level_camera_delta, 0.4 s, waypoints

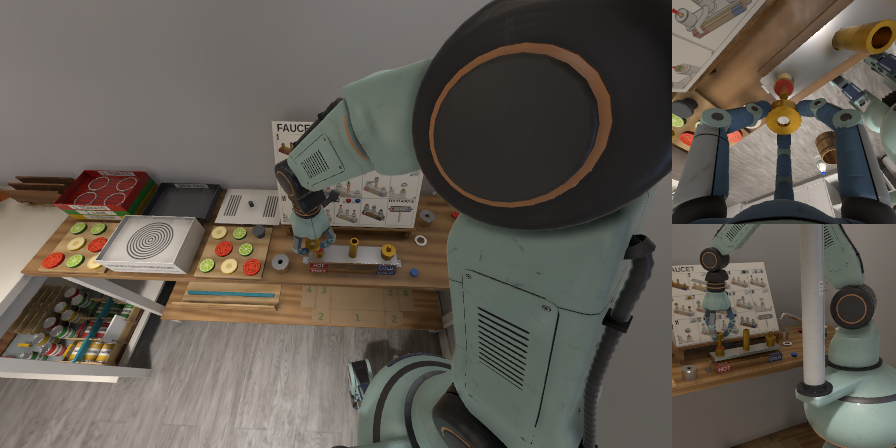R -62 550 315, 0 100 0, 34 0 -94, 35, tips 0 -25 146, 22 12 146, -23 13 146. Base. Camera 689, 0 82 57, 100 0 0

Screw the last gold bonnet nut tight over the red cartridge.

R511510513501500499485t500510496i486493494m513492494 B500500500
